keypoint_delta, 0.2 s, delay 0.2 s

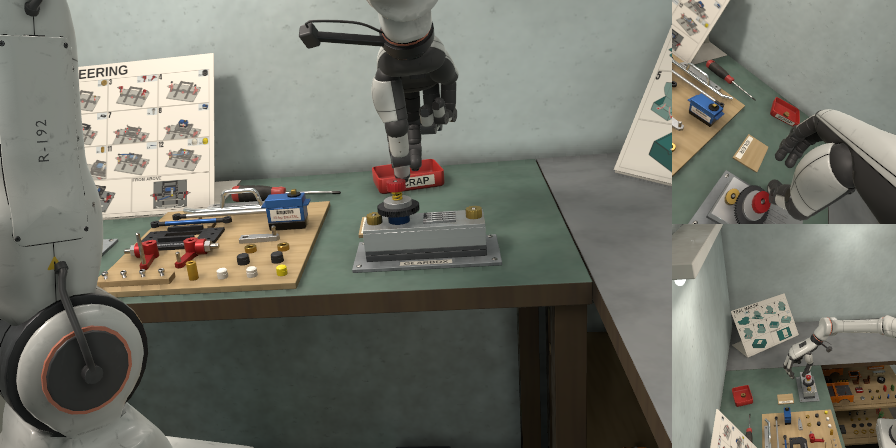R 66 278 989, 0 100 2, 13 -2 99, 35, tips 25 44 175, 34 100 178, 9 100 178, -14 57 94, -31 55 84. Base. Camera 400, -4 34 94, 99 11 0

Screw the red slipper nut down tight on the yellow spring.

R488501475499500486502499515t493485502i500500500m500500500r500500500l500500500
